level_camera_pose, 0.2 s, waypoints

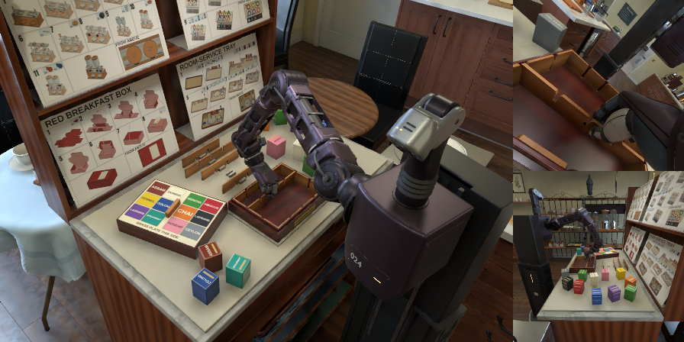R 69 941 1021, 3 100 -3, 72 -4 -69, 0, tips 12 34 105, 20 46 105, 4 47 105, -8 36 47, -18 35 42. Base. Camera 994, 2 64 77, 100 -3 0
R517735505503600497572496431000t500500500i500500500m500500500r500500500l500500500 B500500500

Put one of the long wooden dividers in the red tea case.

R517736505503600497572496431000t501508498i498495498m500496498
